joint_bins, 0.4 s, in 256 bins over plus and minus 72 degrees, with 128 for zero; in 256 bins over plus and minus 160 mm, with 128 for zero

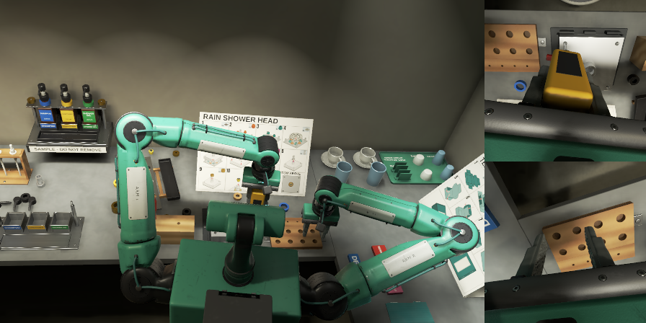R joints 137 63 -112 140 -62 88 -107, 341 -251 115, 1 0 -100, 0 100 0, 50. L joints 142 11 -103 108 140 -77 82, 369 -50 219, -1 1 -100, 4 100 1, 42. Torso joints 476. Base. Camera -611 53 1306, 73 -3 -69, 5 -99 9

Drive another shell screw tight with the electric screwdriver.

128 128 128 128 128 128 128 116 128 128 128 128 128 128 128 74 128 128 128 128
